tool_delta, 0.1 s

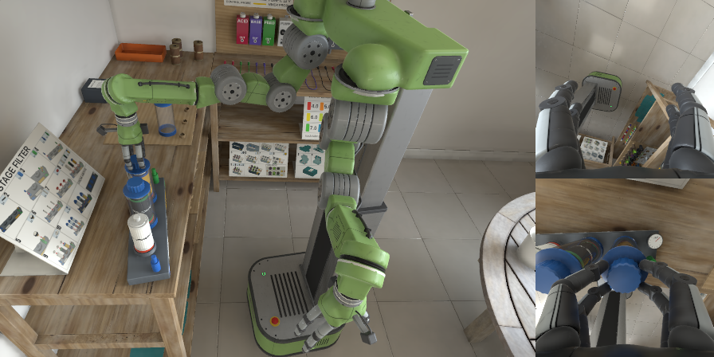R -372 747 855, 0 100 -1, -24 1 97, 42, tips 19 -30 146, 18 28 146, -18 27 146, -18 -28 146. L 199 743 328, 0 100 0, -92 0 -40, 126, tips 18 74 147, 18 -74 147, -18 -74 147, -18 74 147. Base. Camera 965, 5 68 73, 100 -8 0

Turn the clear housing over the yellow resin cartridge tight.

R500500500500500500505t499498500i500503500m500503501r500497500 L500500500 B500500500
